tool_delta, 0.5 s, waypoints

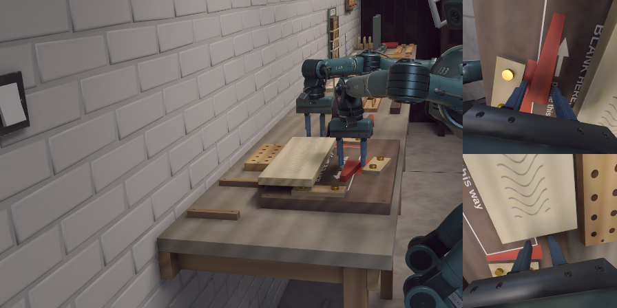R 241 446 1788, 0 100 0, -95 0 31, 32. L 309 470 1547, 1 100 0, -92 1 39, 50. Base. Camera 523, -2 27 96, 100 6 0

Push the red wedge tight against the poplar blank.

R500500500 L500500505500500500478
